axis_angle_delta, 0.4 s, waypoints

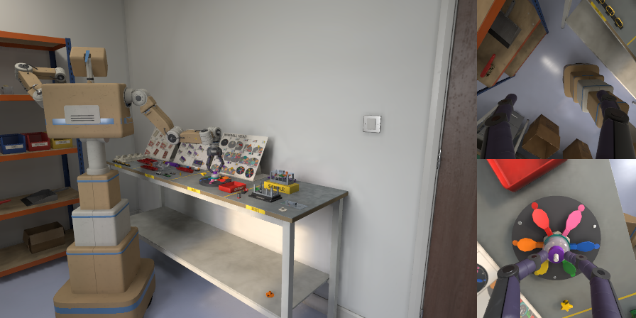R 28 -702 76, -1 0 -100, -27 96 0, 25, tips 0 -22 146, 0 20 147. L 335 350 381, 0 0 -100, 0 -100 0, 126, tips 0 75 146, 0 -74 147. Base. Camera -1812 -838 501, 98 0 -19, -1 -100 -1

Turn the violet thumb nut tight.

right position: 0.0 0.0 -0.1; rotation: 0.00 0.00 -1.00 9.5; gripper: 0.5; thumb: 0.0 2.8 -1.3; index: 0.0 -3.8 -2.2
base: 0.0 0.0 0.0
